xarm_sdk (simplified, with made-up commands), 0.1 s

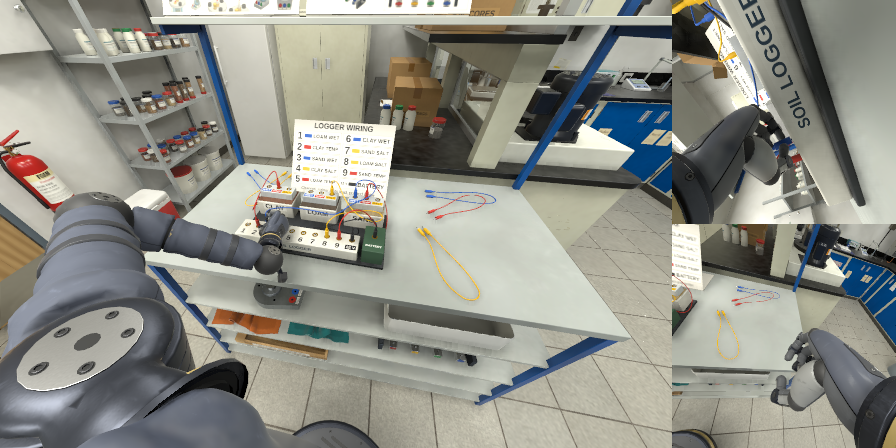R 499 -299 300, 0 35 -94, 100 0 0, 15, tips 17 26 106, 17 68 108, 6 44 74, -9 40 66, -22 39 60. L 479 530 75, 20 95 -24, -98 19 -5, 0, tips 18 -39 106, 18 -59 108, 6 -45 62, -10 -43 56, -22 -42 51. Base. Head 31 42. Camera 121 43 570, 64 38 -67, 52 -86 0
right.set_servo_cartesian([499.3, -299.4, 299.7, -179.9, -20.2, 90.2])
right.set_gripper_position(131)
right.move_thumb(17.5, 26.1, 106.5)
right.move_index(17.2, 68.1, 107.6)
right.move_middle(6.4, 43.6, 74.4)
right.move_ring(-9.5, 39.8, 65.7)
right.move_little(-21.5, 39.2, 59.8)
left.set_servo_cartesian([478.5, 530.2, 75.3, -167.4, 75.7, -89.0])
left.set_gripper_position(0)
left.move_thumb(17.6, -38.8, 105.8)
left.move_index(18.2, -59.1, 107.5)
left.move_middle(6.2, -45.3, 62.4)
left.move_ring(-10.4, -42.9, 55.8)
left.move_little(-21.8, -41.7, 51.1)
base.move(0.0, 0.0, 0.0)
head.move(31.1, 42.1)

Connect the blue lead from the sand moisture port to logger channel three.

right.set_servo_cartesian([499.9, -299.6, 299.5, -179.9, -20.2, 90.2])
right.set_gripper_position(135)
right.move_thumb(17.4, 26.2, 106.5)
right.move_index(17.5, 67.7, 107.5)
right.move_middle(6.7, 43.7, 74.2)
right.move_ring(-9.5, 40.5, 65.4)
right.move_little(-21.4, 39.3, 59.9)
left.set_servo_cartesian([478.3, 528.9, 72.2, -168.2, 75.6, -89.7])
left.set_gripper_position(2)
left.move_thumb(20.6, -53.6, 96.8)
left.move_index(22.3, -43.3, 97.0)
left.move_middle(6.2, -44.5, 63.0)
left.move_ring(-10.6, -43.3, 55.6)
left.move_little(-21.3, -41.3, 51.6)
